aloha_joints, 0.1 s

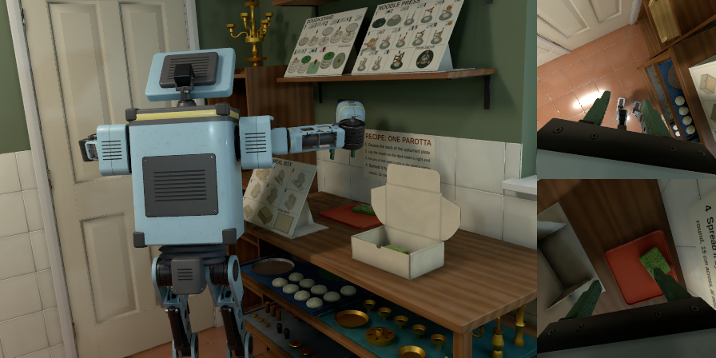R joints 92 76 -69 83 92 -96 -22, 442 -548 263, 12 10 -99, 47 -88 -3, 91. L joints 92 47 -81 139 75 -96 90, 334 168 207, 25 0 -97, 0 -100 0, 55. Torso joints 509. Base. Camera -1717 -463 650, 97 11 -21, 10 -99 -7
[1.609, 0.818, -1.407, 2.422, 1.308, -1.684, 1.569, 0.50, 1.607, 1.334, -1.200, 1.447, 1.599, -1.681, -0.378, 0.82, 0.509, 0.000, 0.000, 0.000]

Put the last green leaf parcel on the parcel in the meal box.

[1.609, 0.817, -1.407, 2.421, 1.308, -1.685, 1.570, 0.50, 1.546, 1.338, -1.197, 1.284, 1.628, -1.607, -0.804, 0.82, 0.509, 0.000, 0.000, 0.000]
